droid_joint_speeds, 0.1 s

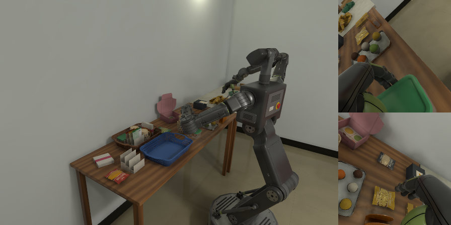R joints -20 127 21 128 79 -46 68, 433 -269 315, 0 0 -100, 100 0 0, 96, tips 15 -12 123, 21 106 124, 4 106 125, -13 107 122, -28 104 102. L joints 47 55 -61 107 88 -59 -40, 414 164 106, 1 0 -100, -17 98 0, 72, tips 15 -1 125, 23 -88 125, 6 -88 125, -10 -43 56, -22 -42 51. Torso joints 464. Base. Camera -585 1319 830, 70 -62 -36, -66 -75 2

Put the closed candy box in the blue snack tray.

[0.00, -0.01, -0.01, 0.00, 0.00, 0.00, -0.01, 0.00, 0.000, 0.000, 0.000, 0.000, 0.000, 0.000, 0.000, 0.000, 0.000, 0.000, 0.000, 0.000, 0.000, 0.000, 0.000, 0.27, -0.13, 0.05, 0.11, -0.06, -0.22, 0.43, 0.41, 0.000, 0.000, 0.000, 0.000, 0.000, 0.000, 0.000, 0.000, 0.000, 0.000, 0.000, 0.000, 0.000, 0.000, 0.000, 0.000, 0.000, 0.000, 0.00]
